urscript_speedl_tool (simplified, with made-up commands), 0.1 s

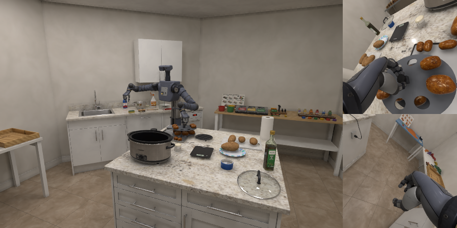R -586 427 2632, 0 100 1, -50 0 -87, 22, tips 15 21 124, 15 73 126, 7 43 74, -10 40 66, -21 39 59. L 135 588 2071, 1 100 1, -43 0 90, 20, tips 15 -29 124, 24 -62 125, 6 -65 125, -10 -41 57, -22 -41 52. Base. Camera 715, 0 22 97, 100 0 0

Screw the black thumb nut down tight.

right: speedl(in_tool([0.000, 0.000, 0.000, 0.00, 0.00, 0.00]), a=5)
right: rq_move(197)
right: set_thumb([0.000, 0.000, 0.000])
right: set_index([0.000, 0.000, 0.000])
right: set_middle([0.000, 0.000, 0.000])
right: set_ring([0.000, 0.000, 0.000])
right: set_little([0.000, 0.000, 0.000])
left: speedl(in_tool([0.000, 0.000, 0.000, 0.00, 0.00, 0.00]), a=5)
left: rq_move(242)
left: set_thumb([-0.015, 0.114, 0.050])
left: set_index([0.009, -0.058, 0.020])
left: set_middle([0.005, -0.060, 0.025])
left: set_ring([0.000, 0.000, 0.000])
left: set_little([0.000, 0.000, 0.000])
set_base([0.000, 0.000, 0.00])
